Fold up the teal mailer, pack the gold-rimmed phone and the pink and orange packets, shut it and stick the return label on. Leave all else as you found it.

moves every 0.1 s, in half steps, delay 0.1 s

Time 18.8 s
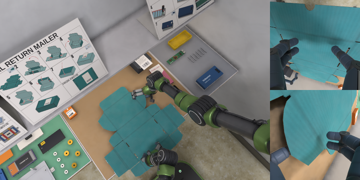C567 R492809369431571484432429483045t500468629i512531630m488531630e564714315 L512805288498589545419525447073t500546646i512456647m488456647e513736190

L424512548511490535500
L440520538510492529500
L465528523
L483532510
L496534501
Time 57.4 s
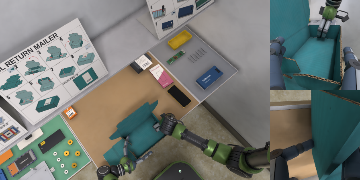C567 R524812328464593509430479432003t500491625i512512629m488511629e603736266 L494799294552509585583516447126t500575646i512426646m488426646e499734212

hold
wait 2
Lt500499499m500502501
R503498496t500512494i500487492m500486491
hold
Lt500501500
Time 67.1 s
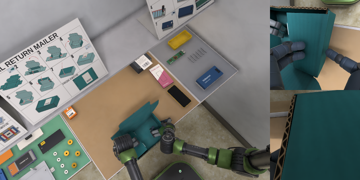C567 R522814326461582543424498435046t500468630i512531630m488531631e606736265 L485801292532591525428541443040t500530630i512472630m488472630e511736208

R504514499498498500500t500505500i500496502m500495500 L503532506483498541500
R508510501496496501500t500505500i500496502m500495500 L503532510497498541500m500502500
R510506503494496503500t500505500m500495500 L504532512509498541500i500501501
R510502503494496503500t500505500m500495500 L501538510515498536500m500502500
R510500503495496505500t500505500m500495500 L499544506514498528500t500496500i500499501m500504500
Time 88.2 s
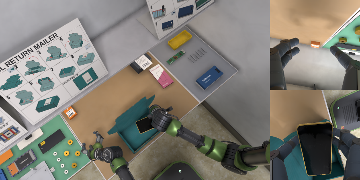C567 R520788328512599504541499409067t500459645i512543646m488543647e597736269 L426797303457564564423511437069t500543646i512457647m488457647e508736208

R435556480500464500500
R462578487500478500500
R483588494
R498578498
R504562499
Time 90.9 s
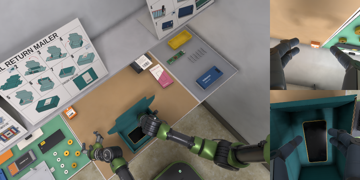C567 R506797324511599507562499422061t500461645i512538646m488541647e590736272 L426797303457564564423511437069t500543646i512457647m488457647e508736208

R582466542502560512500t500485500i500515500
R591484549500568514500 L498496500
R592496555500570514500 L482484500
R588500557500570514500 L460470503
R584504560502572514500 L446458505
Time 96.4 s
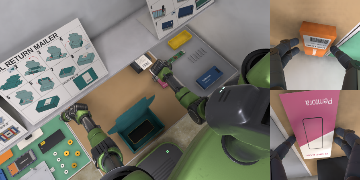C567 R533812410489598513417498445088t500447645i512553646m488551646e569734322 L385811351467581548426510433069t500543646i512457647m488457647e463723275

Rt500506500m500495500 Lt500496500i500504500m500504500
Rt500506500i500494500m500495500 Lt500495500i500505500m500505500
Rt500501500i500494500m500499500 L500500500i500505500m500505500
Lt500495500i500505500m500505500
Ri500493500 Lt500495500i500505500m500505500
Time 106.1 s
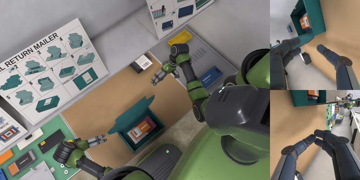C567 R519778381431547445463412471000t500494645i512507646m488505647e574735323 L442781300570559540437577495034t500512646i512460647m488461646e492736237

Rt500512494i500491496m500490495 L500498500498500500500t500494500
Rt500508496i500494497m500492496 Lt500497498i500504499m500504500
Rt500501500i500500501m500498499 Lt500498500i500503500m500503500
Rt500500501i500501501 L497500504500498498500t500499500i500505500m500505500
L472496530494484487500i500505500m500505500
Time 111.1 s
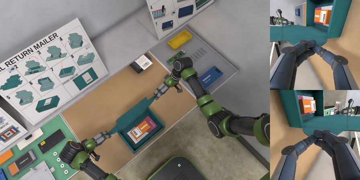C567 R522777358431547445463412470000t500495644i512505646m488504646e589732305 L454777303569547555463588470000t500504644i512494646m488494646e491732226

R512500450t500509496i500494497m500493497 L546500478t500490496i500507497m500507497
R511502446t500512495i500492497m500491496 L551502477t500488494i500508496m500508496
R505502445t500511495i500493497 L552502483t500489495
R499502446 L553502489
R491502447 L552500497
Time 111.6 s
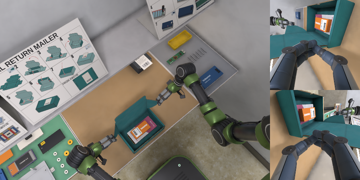C567 R524778349431547445463412470000t500497644i512504645m488502646e592734297 L462778299569547555463588471000t500502643i512496645m488496645e499734221

R483500450 L553500503
R476500453 L550500512t500493497i500505498m500505498
R475500459t500508496i500495498m500494497 L546500516t500497499i500502499m500502500
R480500472t500509495i500494497m500493496 L532500514t500495498i500504499m500503499
R490500485m500492496 Lt500493497i500505498m500504498
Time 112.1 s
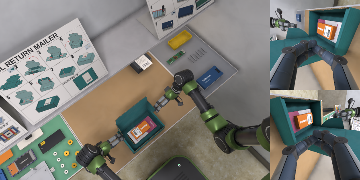C567 R520778339431547445464412470000t500497644i512504645m488502646e594736290 L472778301569547555463588471000t500502644i512495646m488496645e505736218

Lt500492496i500506497m500505498
Lt500491495i500507496m500506497
Lt500491495
R504498501t500509496i500495497m500493497 L498498496i500506497
R521494520t500494501i500508502m500508502 L476494485t500506501i500493501m500492501
R538488542t500469505i500527505m500530505 L452488472500498500500t500534505i500473505m500473505
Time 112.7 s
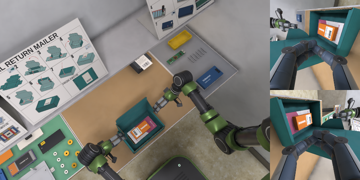C567 R519778338431547445464412471000t500497644i512504645m488502645e595736289 L473778301569547555463588471000t500501643i512495645m488496645e506736217

R547484554498504498500t500447502i500550502m500552502 L437484466498496498500t500549504i500456503m500450502
R544482557496510497500m500549499 L436482470496490497500t500547500i500456500m500453500
R526482545493518495500t500472497i500529497m500539495 L450480484493484495500t500529497m500460495
R508482531491522493500m500522495 L469482498491478493500t500513497i500486497m500479495
R494482517489526493500m500504498 L485482508491474491500t500504499m500496499
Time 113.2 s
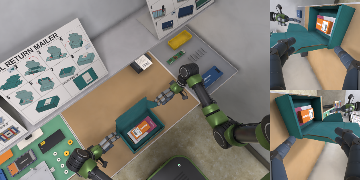C567 R527775349428546448460412476094t500445646i512553648m488558647e594735294 L461775296566547559468588466094t500555646i512447648m488441646e501735219

R489482509489526493500m500496500 L492482515491472491500m500504501
R485482506489528493500m500494501 L494482517491472489500m500506502
R483484506489528493500 L496484519491472489500m500504501
R483484506489528493500 L498484518491472489500
R483484506487526494500 L498484518491474491500
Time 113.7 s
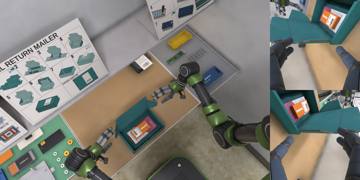C567 R524771352421547459452413492097t500442645i512556647m488557646e594735294 L459771300557547568482587455096t500557646i512444647m488443647e500735219

R483482506487526494500 L498484518491474491500
R481482507487526494500 L498484518491474491500
R481484507489528491500 L499484520491472489500
R483484506489528491500 L499484520491472489500
R483484506489528493500 L498482518491472489500
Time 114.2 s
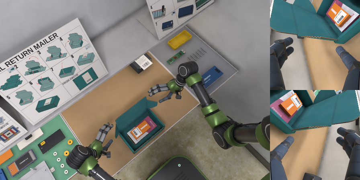C567 R519768354417548471447415510097t500442645i512556647m488556646e593735294 L458768304546548575499584446096t500557646i512444647m488444647e501735220

R483484506489528493500 L498482518491472491500
R481484507489526493500 L498484518491474491500
R483484506489526493500 L498484518493474491500
R488488504492518497500 L498488512495482493500
hold
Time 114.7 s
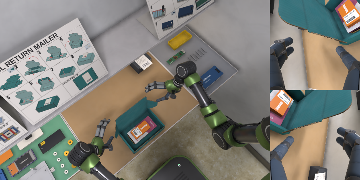C567 R516765356415551483447419526097t500442645i512556647m488556646e593735294 L457765308535551579514580442096t500557646i512444647m488444647e501735220

R500498498
R502498498500500500500
hold
R500498498 L504500499
R491498489 L513498506
R481498478 L526498513
R474498469 L535498520
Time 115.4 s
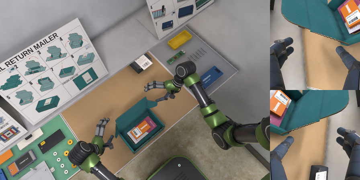C567 R514765356415551486447420530097t500442645i512556647m488556646e593735293 L457765310532551580518579442096t500557646i512444647m488444647e502735220

R474498467 L537500521
R472498467 L537498521
R476500467502502502500t500501500 L539500517502500502500
R493502461511502511500 L538502501511500509500
R512504456523500519500 L540504481522500517500
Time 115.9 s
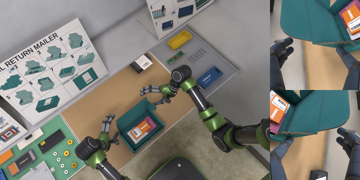C567 R509765350415551486447420529098t500442645i512556647m488556646e593735291 L465765314532551580518580442097t500558646i512444647m488444647e504735220

R528506454530500526500 L540506465531500524500
R534508453534500528500 L539508457536500528500
R535514455534500530500 L537512455538500527500
R533518455534500530500 L535516457538500527500
R531522458534500530500 L533520459536500528500
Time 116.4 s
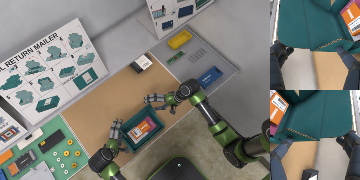C567 R512766342409540494459410514096t500443645i512556647m488556646e604736273 L471766309526541588505590457096t500558646i512444647m488444647e518736205

R531524460534502530500i500499500 L533524459536500528500
R531526462536502528500 L531528462536500528500t500499500
R531530462534500526500 L531532460534500526500
R533538461530496516500 L529538458523504525500
R538546463525490503500t500501501 L529544456509510523500
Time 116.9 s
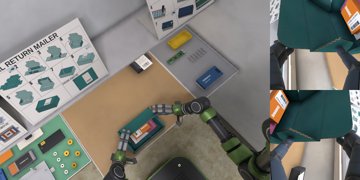C567 R519771333402519502481403488097t500443645i512556647m488556646e614733256 L479771301520519596483597484096t500557645i512444646m488444647e533733192

R538550465516484484500 L525548456490516519500
R534548469508480471500 L521548459476518515500
R533548474503480463500i500499500 L519548461465520513500
R531548476503480461500t500499500i500498500 L517548463461522511500
R533548476503478461500t500499499 L517548463461522511500
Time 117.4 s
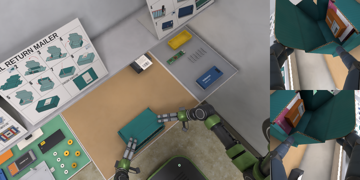C567 R526779326404526495476406475096t500443646i512557646m488556646e616731251 L484779292526526593469594483096t500557645i512443646m488444647e539731189

R530540480503480463500 L514540466463520511500
R518508502503486473500i500497500 L494508483475514507500i500502501
R504470530t500504500i500498500m500495500 L470470502t500496500m500504500
R497442551t500512500i500499500m500487500 L450442517t500488500i500501500m500512500
R496430563t500513500m500487500 L440432518t500488500m500512500
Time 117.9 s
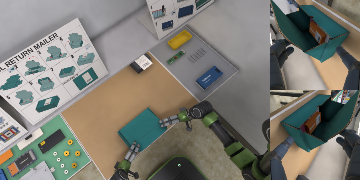C567 R532786324415550483457416468095t500443645i512556646m488555646e615732254 L485786286535550579459584465095t500556645i512443647m488444647e535732191

R503428572t500512500m500487500 L429430515t500488500m500512500
R509432569498502500500t500512500m500488500 L423434512498502500500t500488500i500499500m500512500
R517450524495518505500t500512500m500488500 L429464527494510499500t500488500m500512500
R520468469489538507500t500512500m500488500 L439498546488518498500t500488500m500512500
R524482424485554510500t500505500i500498500m500497500 L448524563483524496500t500498500i500504501m500501500
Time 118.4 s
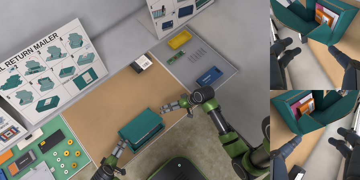C567 R532773337415550484456416469069t500461645i512556646m488538646e608735262 L471773289536551578459584465069t500539646i512443647m488461647e526735201

R525484410485560510500t500503500i500492501m500498500 L450534567481524496500t500495499i500510500m500504499
R524486408485560512500t500503500i500496500m500497500 L450536569482526498500t500497500i500507500m500504500
R521486413487560512500t500505500i500489500m500495500 L450536569482524498500i500511500m500505500
R512486424487554512500i500488500 L458532564482522498500i500511500
R506486435491546511500i500488500m500497500 L465530555484518498500i500511500
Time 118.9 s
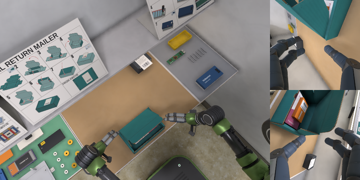C567 R537769321412544517455411498051t500471646i512550646m488529646e627724240 L459780304551559563454581462051t500529645i512452647m488471647e503735219

R499486444493540509500i500488500 L472528548486516500500i500512500
R487486449495536509500i500488500 L483530541490512501500i500512500
R476482453497534508500i500488500 L492532533494510501500t500497499i500501499m500502499
R466482456499534508500t500503499i500499500m500498500 L502534528496506501500t500492498i500502499m500506499
R458480457499534510500t500508498i500498499m500493499 L503538526496504501500t500501500i500504500m500500501
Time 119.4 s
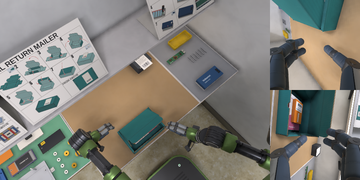C567 R536766309418540541463408515038t500473645i512531647m488526646e654717257 L453787314559563550451577460041t500528645i512468647m488472646e491730233

R438474454503538510500t500501500i500499500m500500501 L514548526t500503501m500498501
R414468447506542511500t500503499i500494499m500497499 L524560527498502500500
R396460441507546511500t500496501i500495500m500503500 L538562531i500502500
R391458439507548511500 L549556534
R421468454505536507500m500503501 L557548537
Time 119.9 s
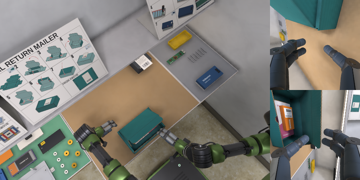C567 R522760300430533564475406522030t500477644i512527646m488522646e640727288 L457798320560564548450577460039t500528646i512472647m488472647e488728238

R458482473 L557540537
L544528527
Rt500499500 L526514515
hold
hold
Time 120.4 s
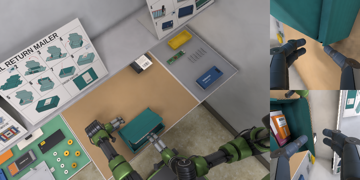C567 R512756295441529575481404523034t500474645i512525646m488525647e622734286 L467806327560564548450577460039t500529646i512472647m488472647e490727242

hold
L500498498
hold
hold
hold
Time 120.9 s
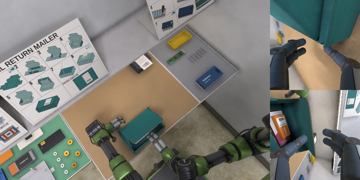C567 R512756295440530575481404523034t500474645i512525646m488525647e622734286 L467806327560564548450577460039t500529646i512472647m488472647e490727242

L502496500
R502498498
hold
hold
L502500498
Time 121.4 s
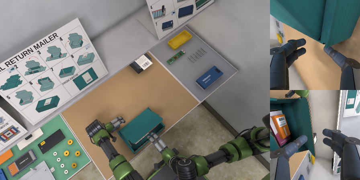C567 R512756295440530575481404523034t500474645i512525646m488525647e622734286 L467806327560564548450577460039t500529646i512472647m488472647e490727242

R497502504t500502499m500498499 L505500495
R484504518496500499500t500507498i500495499m500494498 L511502491
R476510529494500497500t500502500i500499500m500498500 L515502488
R476516529t500508498i500494499m500494499 L518502486
R479522525t500497501i500501501m500502501 L517500488
R482526520500500498500
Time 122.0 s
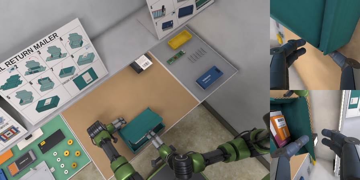C567 R508758299441532574480405526026t500478644i512522646m488522646e621734284 L469806326560564548450577460039t500529646i512472647m488472647e492728240

R486522518t500501502i500497501m500497501
R491514511502500500500t500503501m500496500
R497508506502500502500t500504500i500495500m500495500
Rt500505500i500495500m500495500
R500502500502500502500t500505500i500495500m500495500
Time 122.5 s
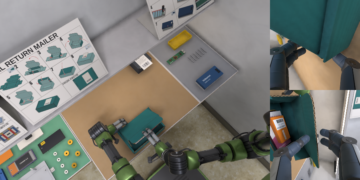C567 R505762302441533574479405525023t500479646i512519647m488519647e619735282 L470807325560564548450577460039t500529646i512472647m488472647e493729239

R500502500502500502500t500505500i500495500m500495500 L502500498
Rt500505500i500495500m500495500
R500502500502500502500t500505500i500495500m500495500
R500502500502500504500t500505500i500495500m500495500
Rt500505500i500495500m500495500
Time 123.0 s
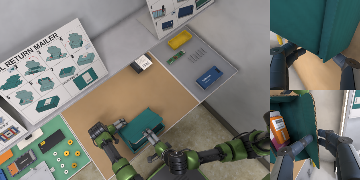C567 R505762303441531574481405524007t500487645i512512647m488512647e619735282 L470807325560564548450577460039t500529646i512472647m488472647e493729239

R502502500t500505500i500495500m500495500
R502502500502500502500t500503499i500497499m500497499
R502504500509500505500t500513493i500489494m500489494
R502508500518500514500t500521487i500482490m500482490
R504510498527500521500t500523485i500480489m500480489
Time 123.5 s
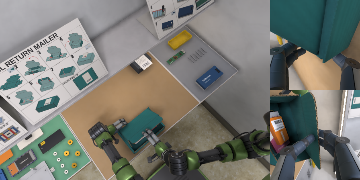C567 R505763303440529575482404522001t500491646i512509647m488509647e620734282 L470807325560564548450577460039t500529646i512472647m488472647e493729239

R505512495532500526500t500522487m500480489
R505512493534500528500t500521488i500479489m500479489
R505512493536498528500
R505514493536498528500
R505516493536500528500
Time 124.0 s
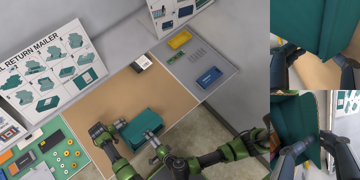C567 R505765302438500578500400500000t500493643i512509647m488509647e621734285 L470807325560564548450577460039t500529646i512472647m488472647e493729239

R505518493534500530500
R505522493536500530500
R505528493534498526500 Li500501500
R505534493529498522500t500520489m500478488
R503540494520498518500
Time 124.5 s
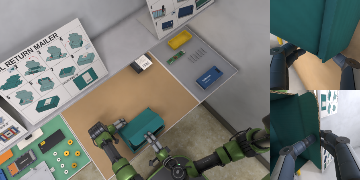C567 R506768301441471575518404478000t500493643i512509647m488509647e616735285 L470807325560564548450577460039t500529646i512472647m488472647e493729239

R500542498514500512500
R497544504507500505500
R491544511
R488540516498500498500
R484536520495500495500
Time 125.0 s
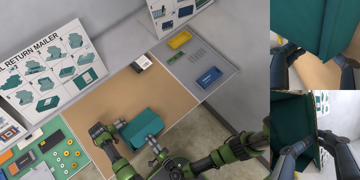C567 R507777301444456570528410466000t500494643i512508646m488508646e608736281 L470807325560564548450577460039t500529646i512472647m488472647e493729239

R488526516491500491500t500511495i500488495m500488495
R497510506484500488500t500502499i500499500m500499500
R504496498480500484500t500500499i500502501m500502501
R509488491480500482500t500500498i500503500m500503500
R511484489480500482500t500499498i500504500m500504500
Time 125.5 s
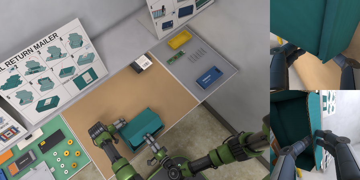C567 R505781303441464572523407472001t500491645i512509646m488509646e608736281 L470807325560564548450577460039t500529646i512472647m488472647e493729239

R512482486480500482500t500493500i500507500m500507500
R514480484480502482500t500483502i500516500m500516500
R515478478478502483500i500517499m500517499
R520472469478500483500t500489501i500515499m500514499
R525462458475500481500i500506500m500504500 L502498498
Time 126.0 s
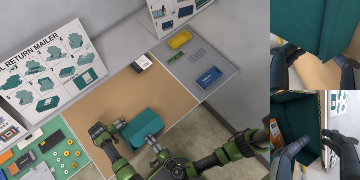C567 R507778300438483577511402486030t500478645i512525647m488525646e616735285 L470807325560564548450577460039t500529646i512472647m488472647e493729239

R525448460471500478500i500499500m500498500
R517432474464502470500t500499500i500495500
R505418489457500465500i500496500m500497500
R495412505453500462500 Li500499500
R484414516451500462500
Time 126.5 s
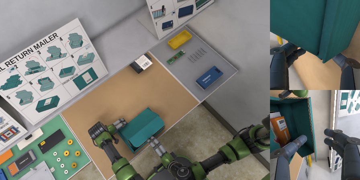C567 R511767294438513578492401510038t500473645i512528646m488528646e622734288 L470807325560564548450577460039t500529646i512473647m488472647e493729239

R472424532451500462500
R468442536459500467500
R477466527475500479500
R489486511489500491500
hold
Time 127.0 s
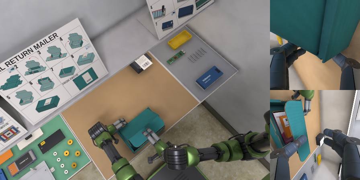C567 R506754299446552567467414540037t500473645i512527646m488527646e612736280 L470807325560564548450577460039t500529646i512472647m488472647e493729239

R504498499
hold
hold
hold
hold
Li500500499
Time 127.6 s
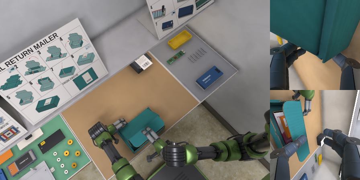C567 R506754300447553566467415541037t500473645i512527646m488527646e611736280 L470807325560564548450577460039t500529646i512472647m488472647e493729239

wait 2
R492522513493500493500 Li500500501
R481542525484502488500 Li500500501
R481554525482502484500
R489550511482502488500
R498544500487500490500
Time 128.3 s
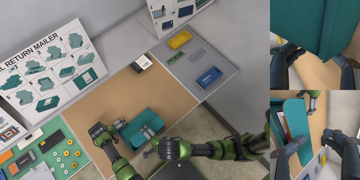C567 R504759303450560563463420547037t500473645i512527646m488527646e607736279 L470807325560564548450577460039t500529646i512472647m488472647e493729239

R504542498489500491500
R502542500491500493500
R500544502491500493500t500498501
R499544504493500495500
R497544504495500495500
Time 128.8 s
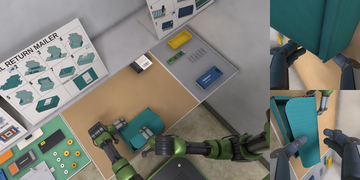C567 R503770303455569557457428554036t500474645i512527646m488527646e605736278 L470807325560564548450577460039t500529646i512472647m488472647e493729239

R497544506496500497500t500498501
R497544506
R499544504498500498500
R498546502498500498500t500498500
R498546502496500497500
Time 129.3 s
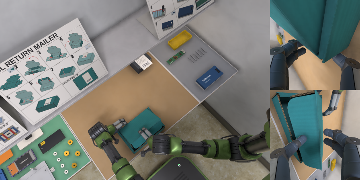C567 R503779304457572555455430556037t500472646i512527646m488527646e605736278 L470807325560564548450577460039t500529646i512472647m488472647e493729239

R499544504496500497500
R498544502493500495500
R500542502493500495500t500501500
R500530500
hold
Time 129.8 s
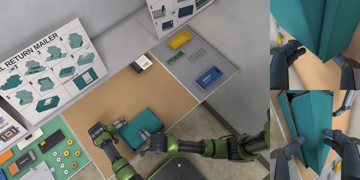C567 R503789304460576551453435560039t500471645i512527646m488527646e603736278 L470807325560564548450577460039t500529646i512472647m488472647e493729239

Rt500502500
hold
R500500502500500500500
Rt500502500 Li500499500
Rt500503501
R500500500
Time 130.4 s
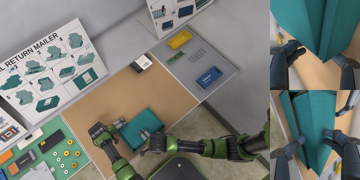C567 R503790304461577550452436560038t500471645i512527646m488527646e602736278 L470807325560564548450577460039t500529646i512472647m488472647e493729239

R507502491498500498500
R514506482493500495500t500502500
R517512478491500493500
R518520480491500493500
R514530484491500493500t500499499i500498500m500498500
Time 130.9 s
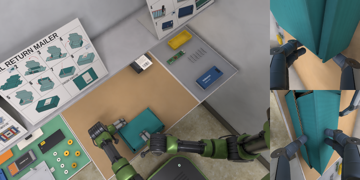C567 R505791301463580547451440563038t500474646i512529647m488529646e603736278 L470807325560564548450577460039t500529646i512472647m488472647e493729239

R511536489493500495500i500497500m500497500
R507540493493500495500i500496500m500496500 Li500501500
R505538493 L498496500t500495500i500504500m500505500
R503526496496500497500i500495500m500495500 L485488506i500505500m500506500
R504506499500498500500t500504501i500498500m500498500 L469474512t500494500i500505500
